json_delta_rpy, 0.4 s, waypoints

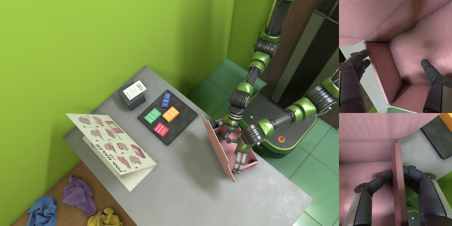R 624 -120 26, 52 -34 -78, -40 -91 13, 7, tips 0 -12 142, 12 13 144, -12 11 144. L 675 54 54, 52 18 -83, -69 -49 -54, 113, tips 0 66 145, 12 -64 146, -12 -64 147. Base. Camera 1033 160 1304, -23 -38 -90, -71 70 -12

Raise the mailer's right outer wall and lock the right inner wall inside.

{"right": {"position": {"x": 1.3, "y": 1.8, "z": -0.4}, "rotation": {"roll": 1.5, "pitch": -0.7, "yaw": 0.0}, "grip": 0.00, "thumb": {"thumb_x": 0.0, "thumb_y": 15.3, "thumb_z": -5.9}, "index": {"index_x": 0.0, "index_y": -19.7, "index_z": -8.2}, "middle": {"middle_x": 0.0, "middle_y": -17.5, "middle_z": -7.0}}, "left": {"position": {"x": -1.3, "y": 2.5, "z": -15.4}, "rotation": {"roll": 1.7, "pitch": -1.6, "yaw": 0.1}, "grip": 0.96, "thumb": {"thumb_x": 0.0, "thumb_y": 9.8, "thumb_z": -2.0}, "index": {"index_x": 0.0, "index_y": 2.2, "index_z": 0.1}, "middle": {"middle_x": 0.0, "middle_y": -0.2, "middle_z": 0.2}}, "base": {"forward": 0.0, "left": 0.1, "turn_left": 0.0}}
